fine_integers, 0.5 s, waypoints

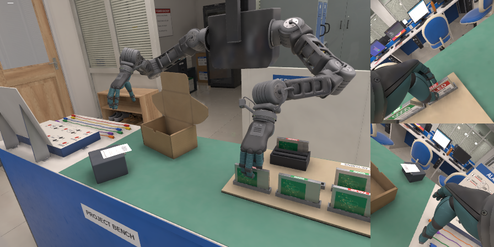R 532 -365 171, 0 0 -100, 100 0 0, 96, tips 15 -12 123, 21 106 124, 4 106 125, -13 107 122. L 682 294 72, -2 0 -100, -100 1 2, 24, tips 15 -27 125, 24 -66 125, 6 -66 125, -10 -40 66. Base. Camera 1264 507 465, -75 -55 -36, -56 82 -10
53209,-36485,17104,-22214,-22213,-1,9600,1493,-1202,12307,2112,10564,12424,394,10632,12533,-1256,10667,12163,68173,29412,7175,22060,-22172,-148,2378,1513,-2724,12465,2403,-6587,12542,615,-6616,12537,-974,-4009,6578,0,0,0

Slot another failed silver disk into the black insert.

53215,-36504,17112,-22215,-22212,-3,9600,1492,-1200,12307,2112,10562,12425,393,10631,12533,-1256,10666,12164,68180,29404,7100,22088,-22168,-127,1682,1513,-3423,12465,2403,-6088,12542,616,-6116,12537,-977,-4033,6571,0,-4,0
